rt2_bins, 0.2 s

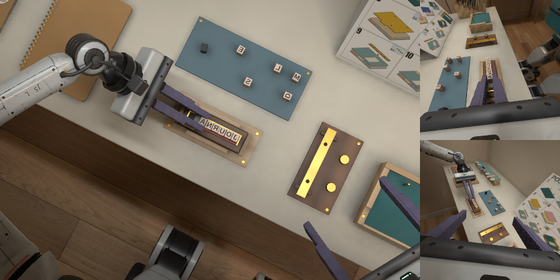R 391 -78 252, 42 69 -59, 85 -53 -1, 128. L 425 208 56, 2 -79 -62, -100 -2 0, 14. Base. Camera 306 126 1303, 8 4 -100, 46 -89 0

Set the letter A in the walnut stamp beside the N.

0 128 128 128 128 128 128 0 128 128 128 128 128 128 197 128 128 128
